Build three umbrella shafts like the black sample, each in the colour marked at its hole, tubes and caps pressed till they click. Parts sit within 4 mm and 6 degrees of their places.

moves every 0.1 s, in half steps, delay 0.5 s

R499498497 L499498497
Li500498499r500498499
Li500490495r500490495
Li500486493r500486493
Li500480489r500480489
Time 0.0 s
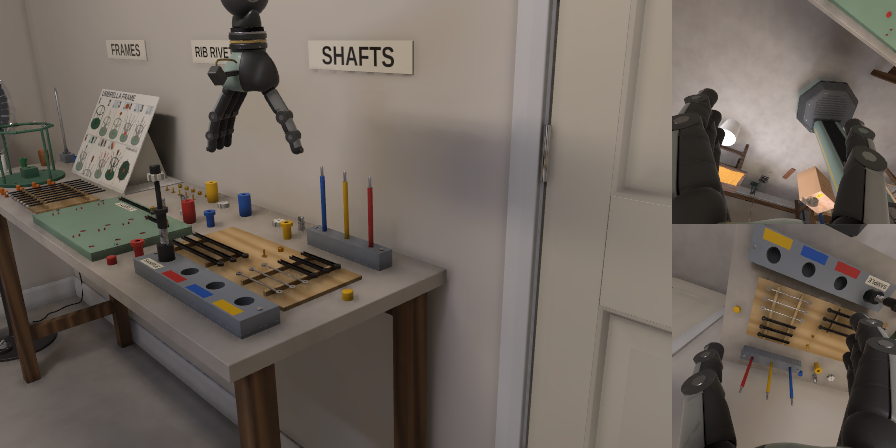C519 R465550501500600499409500541126t500425645i523574647m500574647r477574647e466438437 L277543575500600499591500459126t500576645i523426647m500426647r477426647e239428523

Li500485491r500485491
Li500487491r500487491
Li500491492r500491492
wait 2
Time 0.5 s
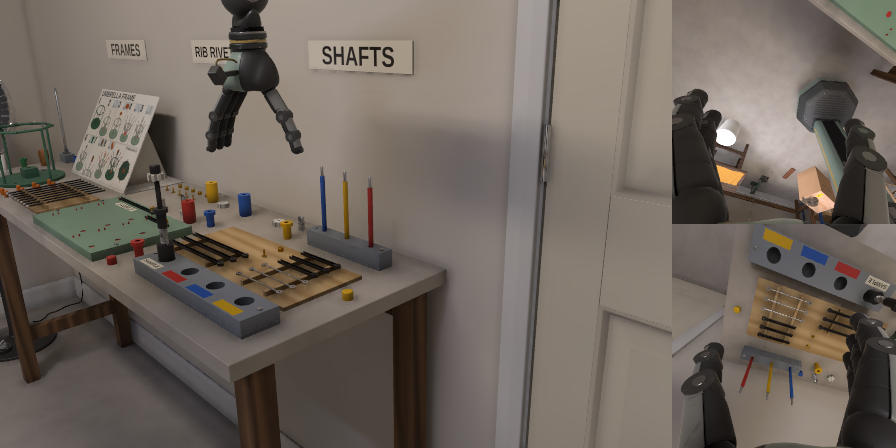C519 R465550501500600499409500541126t500425645i523574647m500574647r477574647e466438437 L277543575500600499591500459126t500576645i523412640m500426647r477412640e239428523

B501500497
Li500499500r500499500 B502501489
Li500500501r500500501 B505502477
Li500500501r500500501 B508503465
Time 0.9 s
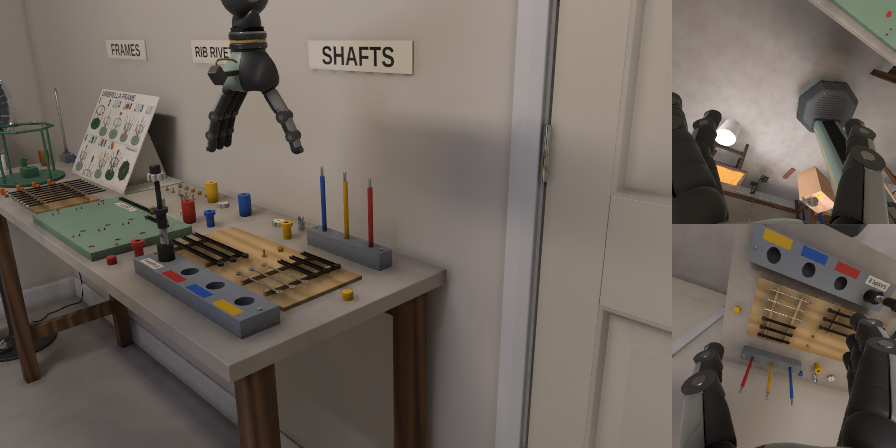C519 R465550501500600499409500541126t500425645i523574647m500574647r477574647e466438437 L277543575500600499591500459126t500576645i523399630m500426647r477399630e239428523

B510504456
B512505447
Li500499499r500499499 B513505439
B515505432
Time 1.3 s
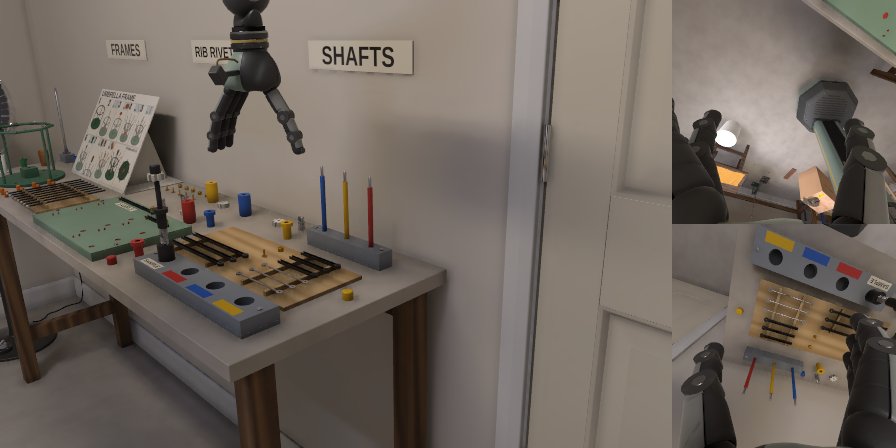C519 R467550499500600499410501543126t500425645i523574647m500574647r477574647e466438436 L280543576500600499590500457126t500576645i523397628m500426647r477397628e240428524

B516505427
B517506423
B517506423
B518506422
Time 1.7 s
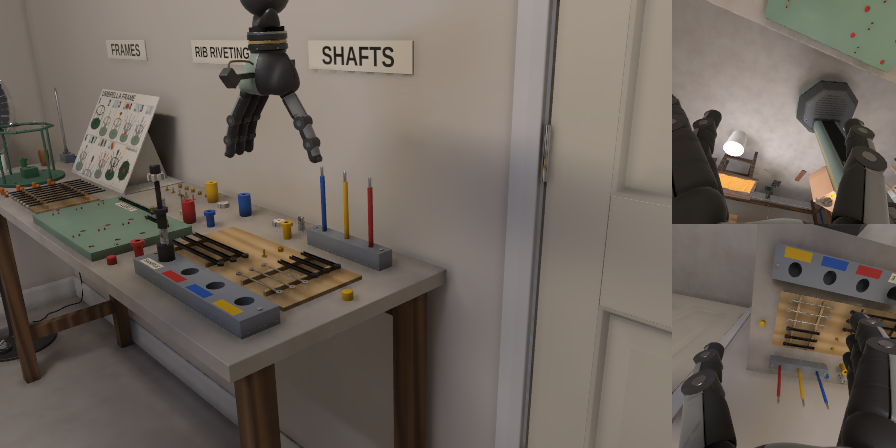C519 R476550484500600499417501555126t500425645i523574647m500574647r477574647e466438423 L302543587500600499583500445126t500576645i523399630m500426647r477399630e254428540

B517506424
B516506426
B515505432
B514505436
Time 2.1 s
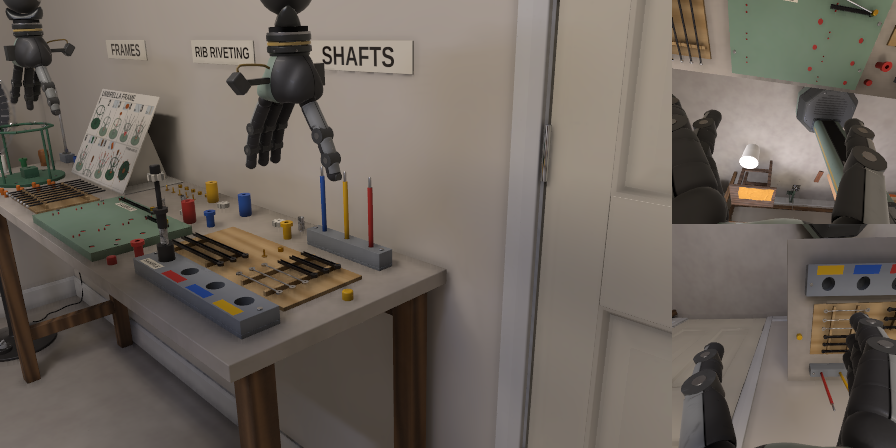C519 R485550457500600499431500572126t500425645i523574647m500574647r477574647e462438401 L339543597499600499569500427126t500576645i523399630m500426647r477399630e280428561

B512505445
B510504454
B508503466
B505502475
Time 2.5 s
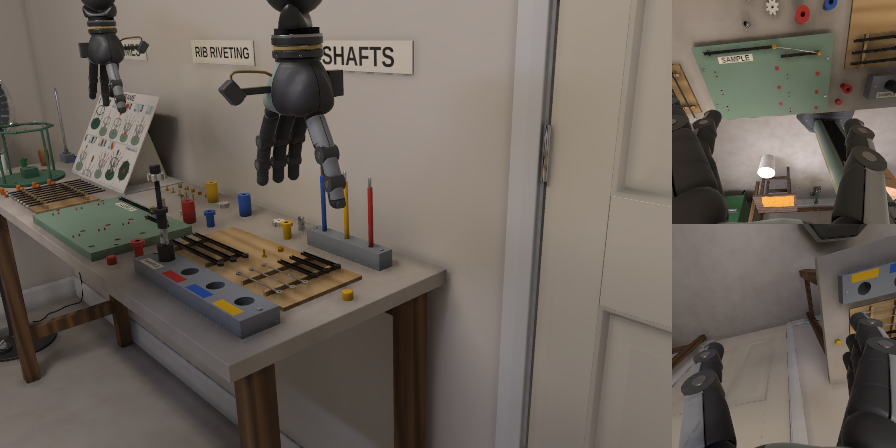C519 R488550430499600499449500586126t500425645i523574647m500574647r477574647e453438379 L377543599499600499551500414126t500576645i523399630m500426647r477399630e312428577

B502501487
hold
hold
hold
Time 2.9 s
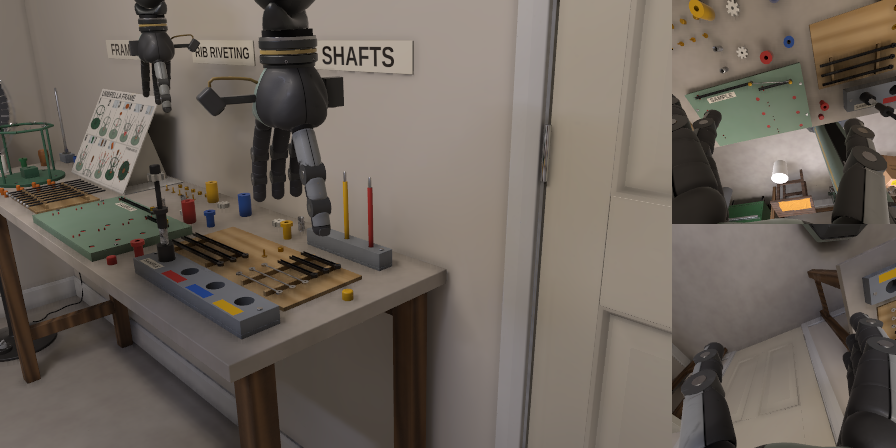C519 R487550410499600499463500593126t500425645i523574647m500574647r477574647e443438365 L404543594499600499537500407126t500576645i523399630m500426647r477399630e338428584

hold
hold
hold
hold
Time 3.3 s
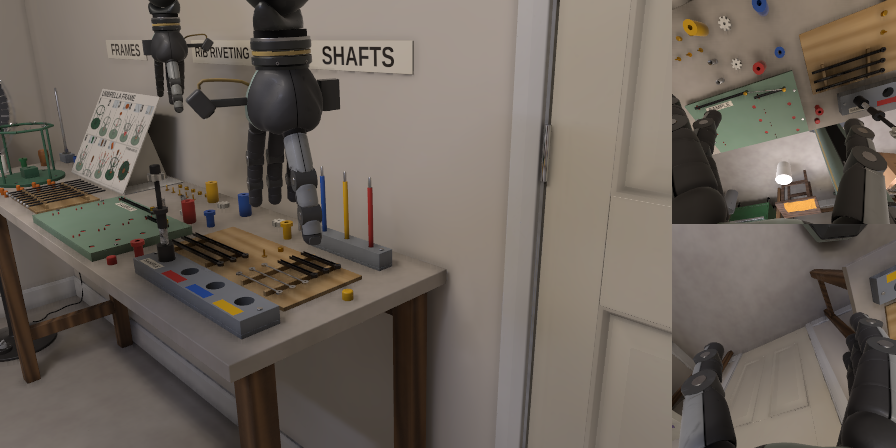C519 R486550406499600499467500594126t500425645i523574647m500574647r477574647e440438361 L409543593499600500533500406126t500576645i523399630m500426647r477399630e345428585

hold
hold
L496498503
L495496509501496498500
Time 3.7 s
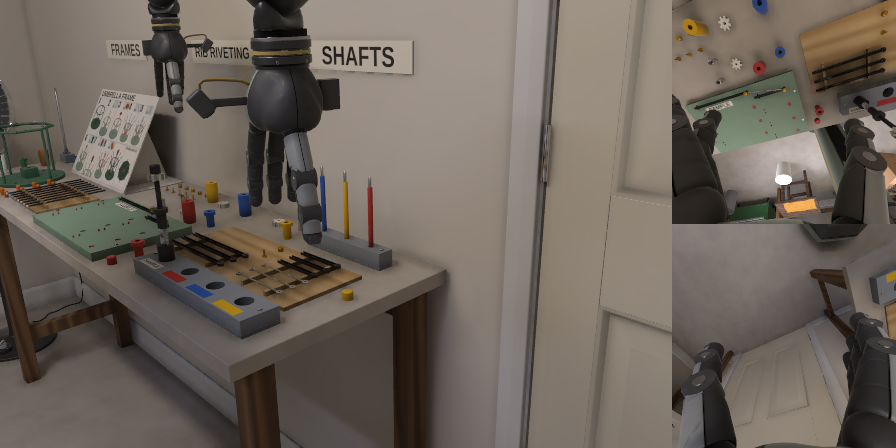C519 R486550406499600499467500594126t500425645i523574647m500574647r477574647e440438361 L409543593499600499533500406126t500576645i523399630m500426647r477399630e345428585

L491494516502492497500
L487492523502490497500
L484490528505490496500
L482488533506488494500
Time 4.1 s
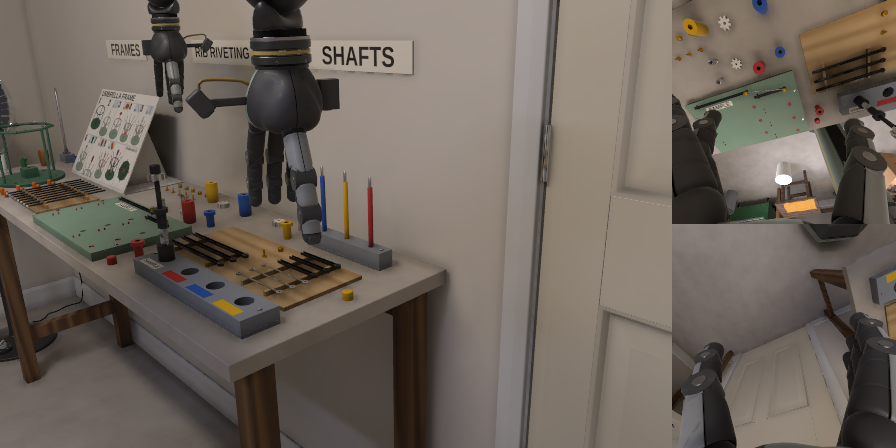C519 R486550406499600499467500594126t500425645i523574647m500574647r477574647e440438361 L409543593499600499533500406126t500576645i523399630m500426647r477399630e345428585

L477490537506484494500
L474490543504480493500
L472490546504480493500
L467492548504478493500
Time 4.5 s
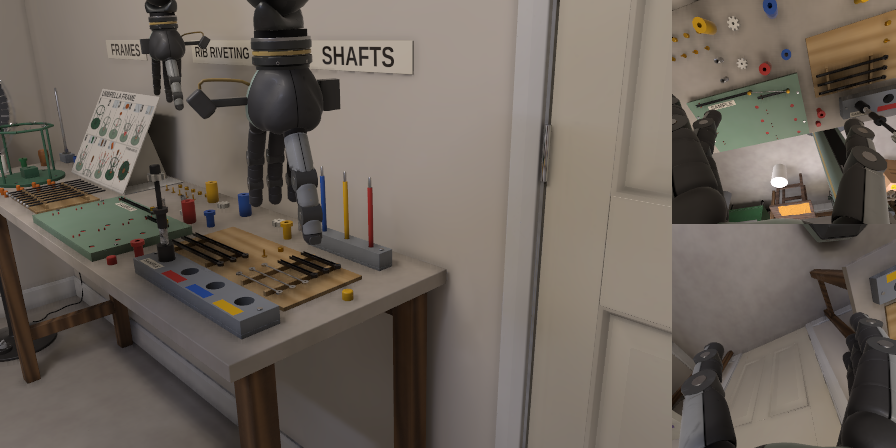C519 R486550406499600499467500594126t500425645i523574647m500574647r477574647e440438361 L407542597501600501539500408126t500576645i523399630m500426647r477399630e342429585

L462494548504476493500
L459496548505476491500
L458500547503474490500
L455506544500472491500e453526506
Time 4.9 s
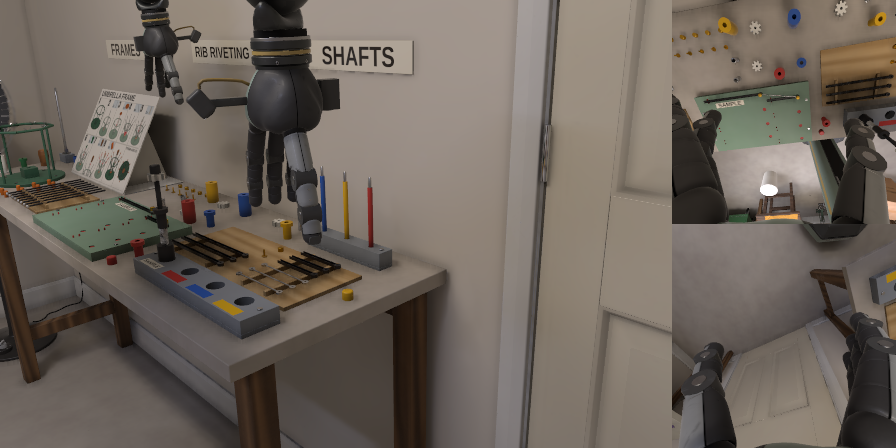C519 R486550406499600499467500594126t500425645i523574647m500574647r477574647e440438361 L403540606506600505550501413126t500576645i523399630m500426647r477399630e335430586

L453512543500472491500e452534508
L454520536500474491500e454538509
L457526531499474493500e457542511
L460532526497474494500e462548511
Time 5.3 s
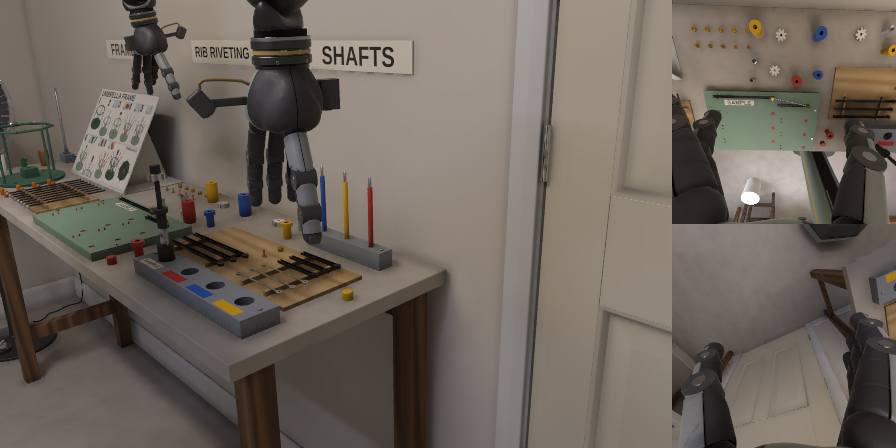C519 R486550406499600499467500594126t500425645i523574647m500574647r477574647e440438361 L395539617510599509564500423126t500576645i523399630m500426647r477399630e325432587

L464536519497474494500e465552510
L470542513497476494500e468556512
L476546507496478495500e474558513
L483552502493480496500e481562514
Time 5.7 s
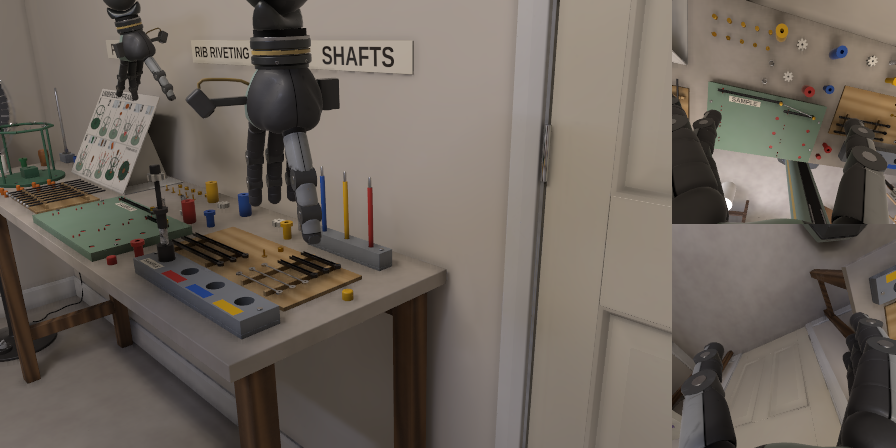C519 R486550406499600499467500594126t500425645i523574647m500574647r477574647e440438361 L386543626515598511578495438126t500576645i523399630m500426647r477399630e313439588

L490554497493480496500e489564515
L499554493495482497500e492564514
L507554488495486497500e501562514
L515552485494490499500e512556516
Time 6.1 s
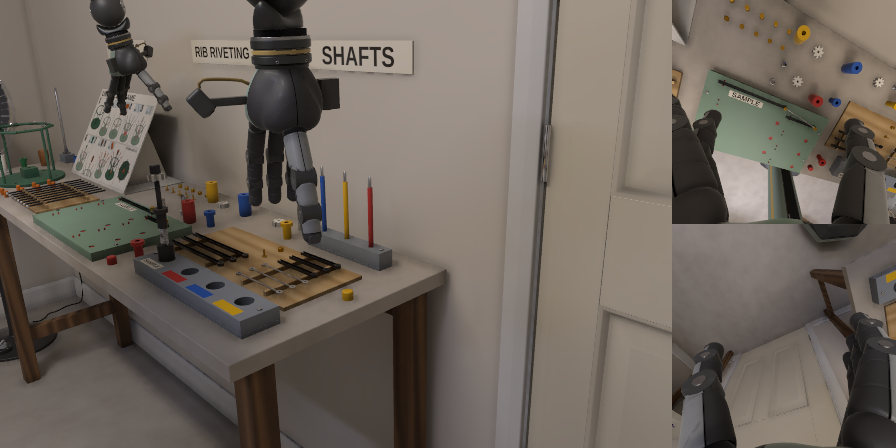C519 R486550406499600499467500594126t500425645i523574647m500574647r477574647e440438362 L378553630518598511589489456126t500576645i523399630m500426647r477399630e304453591

L520546484496492500500e521552516
L527544481497492501500e521554516
L530538483499494502500e530546517
L533534482499496502500e536540518
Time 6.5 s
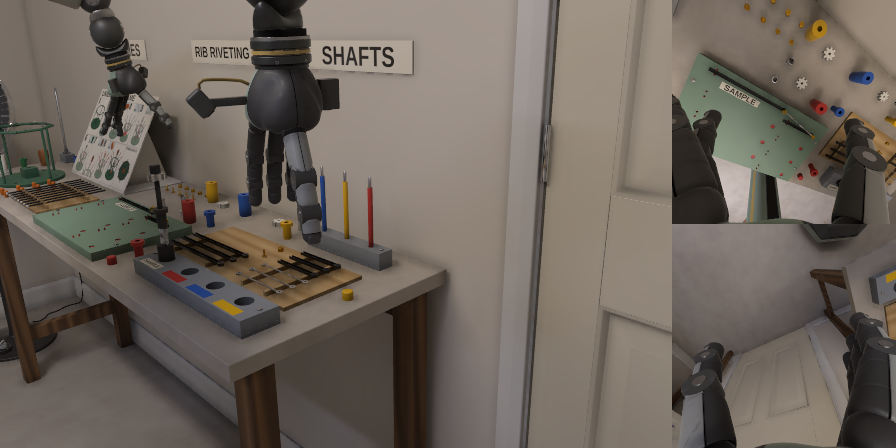C519 R486550406499600499467500594126t500425645i523574647m500574647r477574647e440438362 L378566629519598508594484469126t500576645i523399630m500426647r477399630e302466593

L536528485501498503500e540532515
L538520489503498502500e542526514
L537516491505500503500
L536510493507502504500
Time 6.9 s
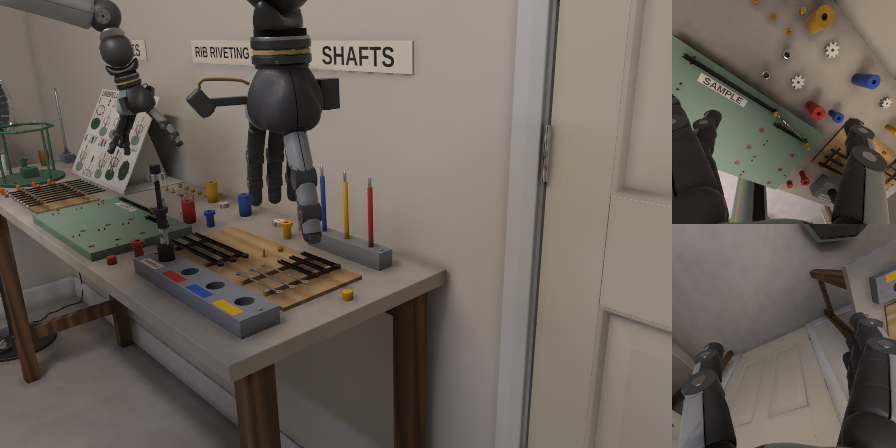C519 R486550406499600499467501594126t500425645i523574647m500574647r477574647e440438362 L384576626518598507595484474126t500576645i523399630m500426647r477399630e306477597

L534502496509502505500e542514512
Re504498505 L533496502509500505500e545502509
L533492507511500504500e544498511
Re501502503 L534486512513502505500e548492508
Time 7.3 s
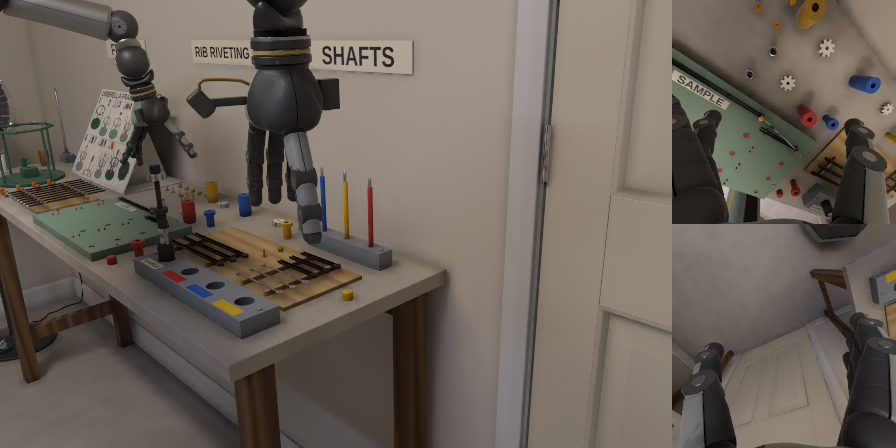C519 R486550406499600499467501594126t500425645i523574647m500574647r477574647e440438362 L392581624516598508596487475126t500576645i523399630m500426647r477399630e314482599

L531482515513502505500e544490508
L523482515512500502500e537488507
L519480515512500502500e534486505
L518478517512502502500e532484504
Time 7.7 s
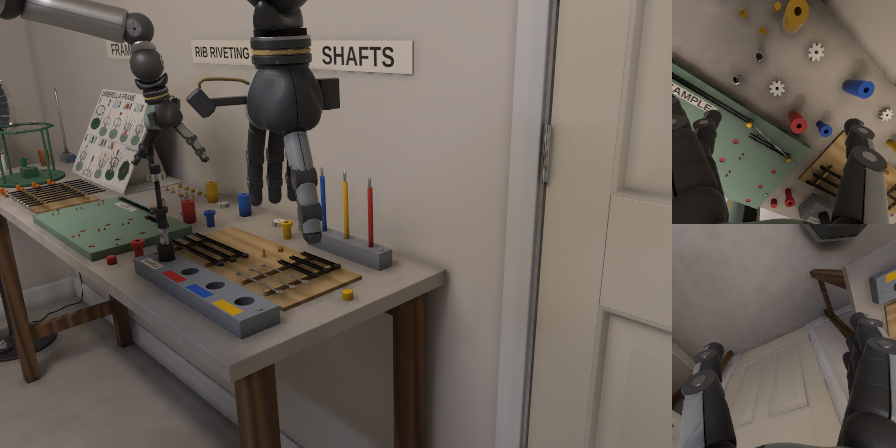C519 R486550406499600499467501594126t500425645i523574647m500574647r477574647e440437362 L398582624513598513596491474126t500576645i523399630m500426647r477399630e320484601

Re503500506 L515478518511500504500e530484503
L513478518512500502500e528482499
L511478517511500501500
L508478514508500502500
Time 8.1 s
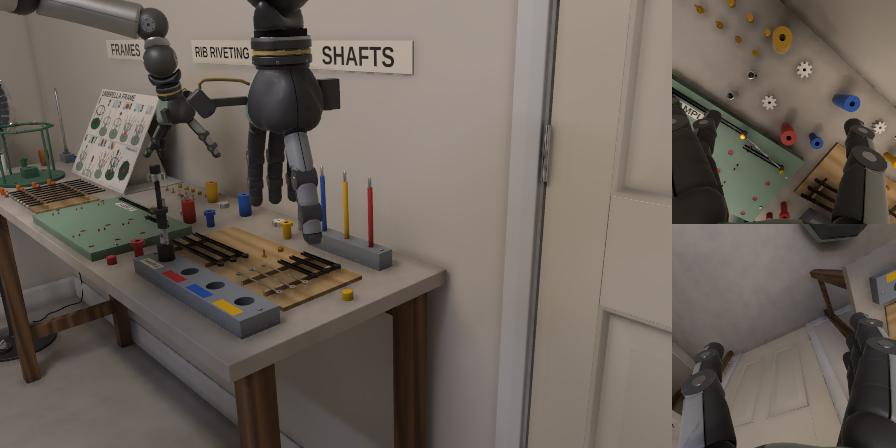C519 R486550406499600499467501594126t500425645i523574647m500574647r477574647e440437362 L405578628510597524596497472126t500576645i523399630m500426647r477399630e329481602

L505480512508500502500
L504484509508500502500e514488499
L503488506e514486499
L503490504503500499500
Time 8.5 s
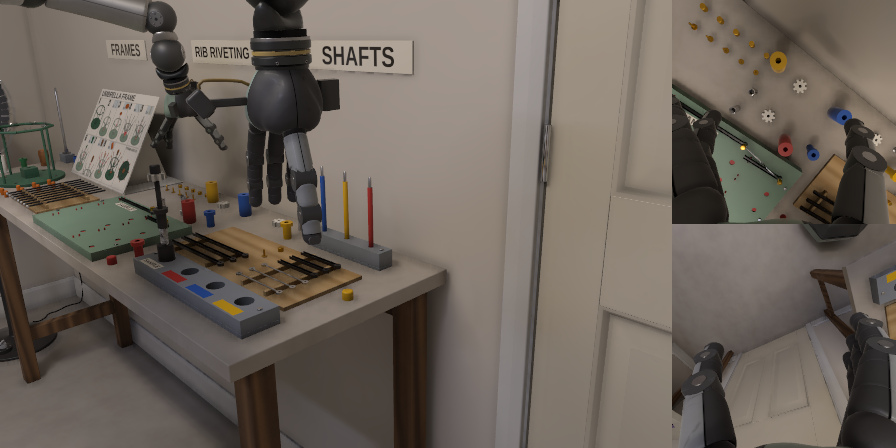C519 R486550406499600499467501594126t500425645i523574647m500574647r477574647e440437362 L408574632508595531596501471126t500576645i523399630m500426647r477399630e333478603

hold
hold
hold
hold
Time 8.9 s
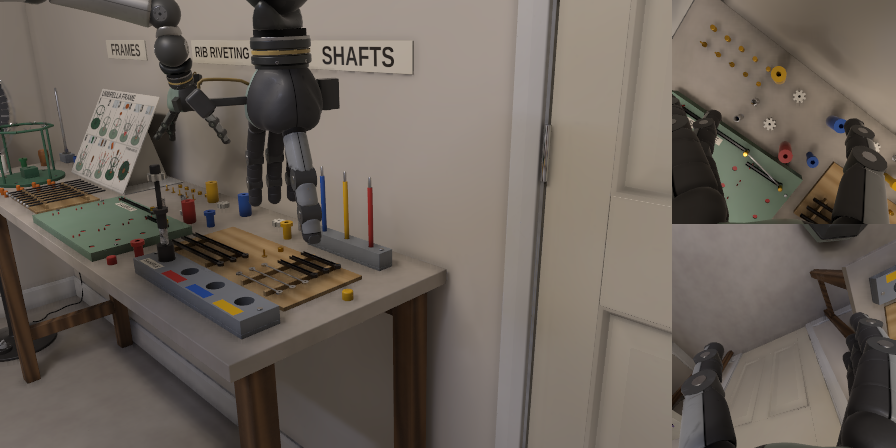C519 R486550406499600499467501594126t500425645i523574647m500574647r477574647e440437362 L410570635507593536596504472126t500576645i523399630m500426647r477399630e336476603

hold
hold
L497496496
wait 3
L498494499t500497500m500503500
L497492501t500493500m500507500
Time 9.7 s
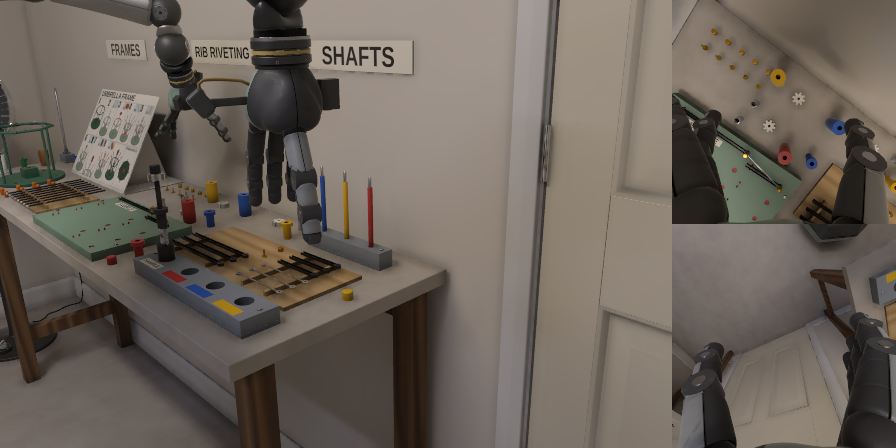C519 R486550406499600499467501594126t500425645i523574647m500574647r477574647e440437362 L410570636507593537596504472126t500576645i523399630m500426647r477399630e336476603

L497492505t500491500m500510500
L498496508t500490500m500510500e506504501
L498500512t500490500m500510500e506508501
L497504517t500492500m500510500
L498508520t500493500m500511500
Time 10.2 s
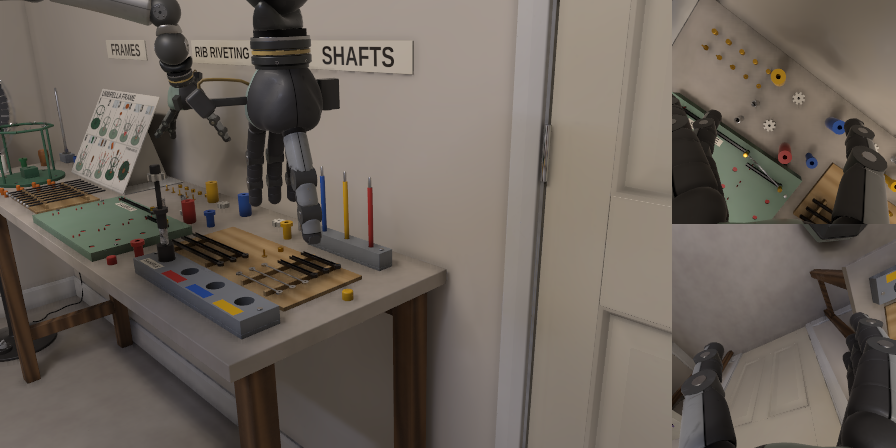C519 R486550406499600499467501594126t500425645i523574647m500574647r477574647e440437362 L410569636507593537596504472126t500575645i523399630m500427647r477399630e336475603

L500514521t500494500m500511500
L499518522t500494499m500511500
L500520525t500493499m500511500
L498524524502500501500t500492499m500511500
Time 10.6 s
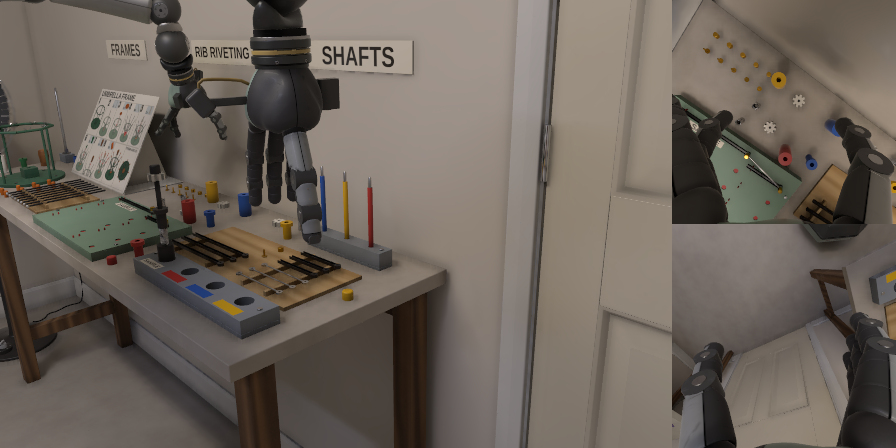C519 R486550406499600499467501594126t500425645i523574647m500574647r477574647e440437362 L410569638507593537596504472107t500564646i523399630m500439647r477399630e336476603

L499526522t500492500m500512500
L498528520t500491500m500512500
L498528520t500491500m500505500e513518501
L497530517t500491500m500505500e516518500
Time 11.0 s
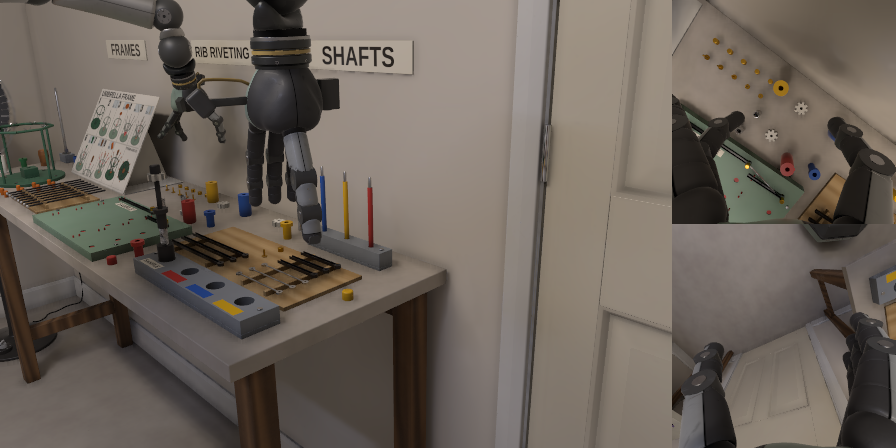C519 R486550406499600499467501594126t500425645i523574647m500574647r477574647e440437362 L410573643507593537596504472084t500555645i523399630m500454647r477399630e338477603

L498530515501498498500t500491500m500503500
L499530513t500490500
L499532511t500493500
L500532509t500491499i500500499m500516496r500500499
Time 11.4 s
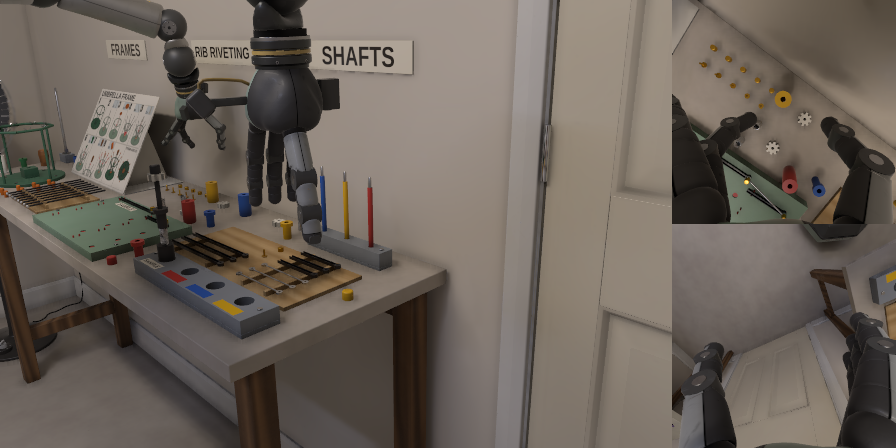C519 R486550406499600499467501594126t500425645i523574647m500574647r477574647e440437362 L410578648507593537596505472065t500548645i523399630m500465647r477399630e341478603

L499530506t500499500i500499499m500501500r500499499
L498528503t500497500m500498500
L499524502t500498500
L498520499i500496496r500496496
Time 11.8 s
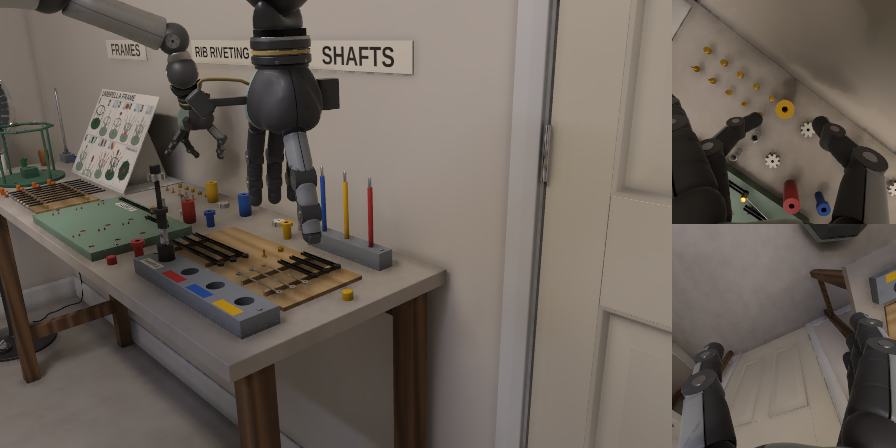C519 R486550406499600499467501594126t500425645i523574647m500574647r477574647e440437362 L410586652507593537596504472050t500538645i523399630m500470647r477399630e343482603

L498516499i500497497r500497497
L498512499i500497497r500497497
L498508499i500498498r500498498
hold
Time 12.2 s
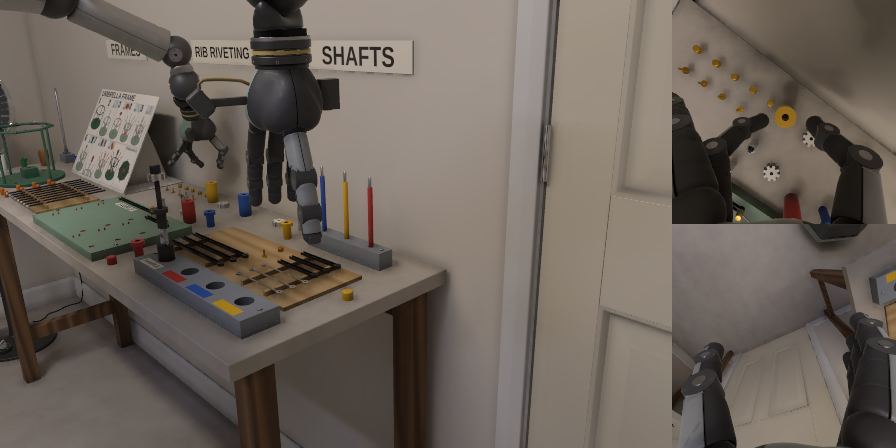C519 R486550406499600499467501594126t500425645i523574647m500574647r477574647e440437362 L410593654507593537596504472040t500533645i523400632m500475646r477400632e347484602

hold
hold
hold
L499508493
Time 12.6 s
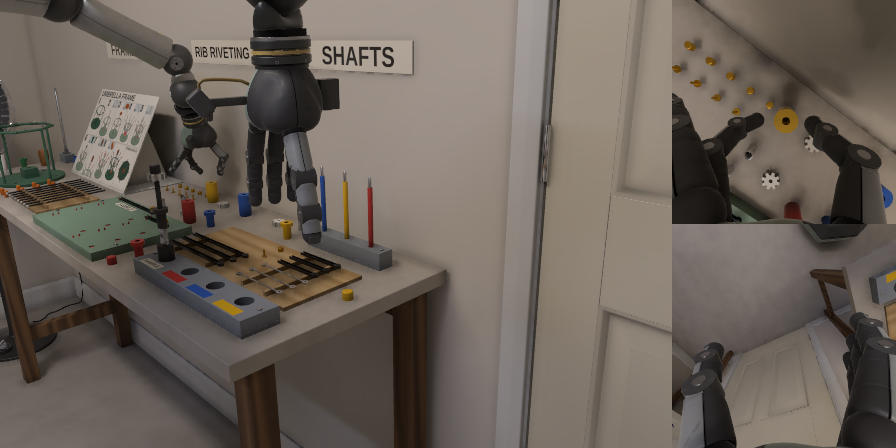C519 R486550406499600499467501594126t500425645i523574647m500574647r477574647e440437362 L410597654507593537596504472042t500531645i523400631m500471646r477400631e349486602

L501520489
L500528491
L500530496t500498500m500501500
L499526497t500495500m500505500
L498520499
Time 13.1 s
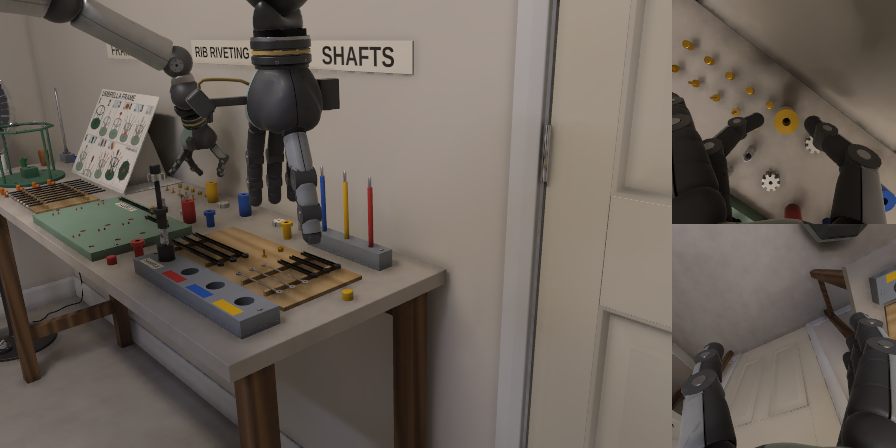C519 R486550406499600499467501594126t500425645i523574647m500574647r477574647e440437362 L410598654507593537596504472042t500531645i523401632m500471646r477401632e349487602

L498510499t500495500m500505500
L497502496t500495500m500505500
Lt500495500m500504500
Lt500495500m500504500
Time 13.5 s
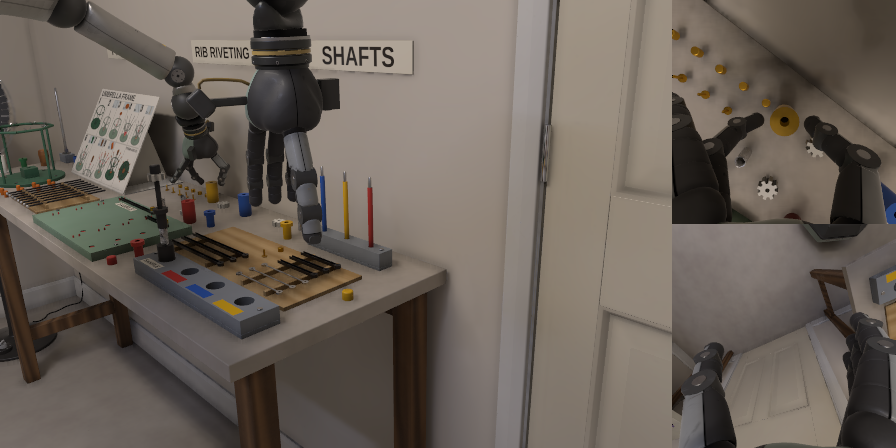C519 R486550406499600499467501594126t500425645i523574647m500574647r477574647e440437362 L410605653507593537596504472039t500530645i523401632m500472646r477401632e352490601

Lt500498499m500504499
L499494497t500494498i500499499m500512496r500499499
L500476496t500489496i500502502m500520493r500502502
L502454488500502500500t500487495i500505504m500521492r500505504
